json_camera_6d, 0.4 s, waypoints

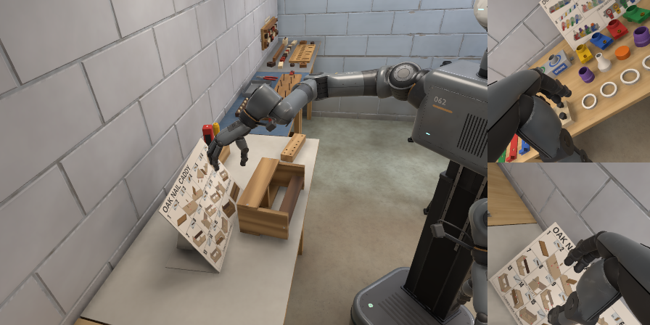R -43 2 990, -3 84 54, -98 10 -20, 66, tips 17 6 124, 27 88 125, 6 88 125, -16 88 121. L 449 321 638, 9 82 57, 21 -57 79, 96, tips 16 10 123, 29 -102 125, 6 -104 124, -18 -104 121. Base. Camera 892, -8 -82 -57
{"right": {"position": [-0.043, 0.002, 0.990], "rotation": [0.217, 0.531, -0.819, -0.976, 0.095, -0.197], "gripper": 0.066, "thumb": [0.017, 0.006, 0.124], "index": [0.027, 0.088, 0.125], "middle": [0.006, 0.088, 0.125], "ring": [-0.016, 0.088, 0.121]}, "left": {"position": [0.449, 0.321, 0.638], "rotation": [-0.975, -0.047, 0.218, 0.206, -0.571, 0.795], "gripper": 0.096, "thumb": [0.016, 0.010, 0.123], "index": [0.029, -0.102, 0.125], "middle": [0.006, -0.104, 0.124], "ring": [-0.018, -0.104, 0.121]}, "base": [0.000, 0.000, 0.000]}

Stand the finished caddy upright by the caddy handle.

{"right": {"position": [-0.026, 0.011, 1.003], "rotation": [0.341, 0.593, -0.730, -0.940, 0.201, -0.277], "gripper": 0.042, "thumb": [0.017, 0.018, 0.124], "index": [0.026, 0.075, 0.125], "middle": [0.006, 0.076, 0.125], "ring": [-0.015, 0.076, 0.121]}, "left": {"position": [0.450, 0.321, 0.638], "rotation": [-0.975, -0.048, 0.218, 0.206, -0.571, 0.795], "gripper": 0.096, "thumb": [0.017, 0.010, 0.122], "index": [0.028, -0.103, 0.125], "middle": [0.006, -0.104, 0.124], "ring": [-0.018, -0.104, 0.121]}, "base": [0.000, 0.000, 0.000]}
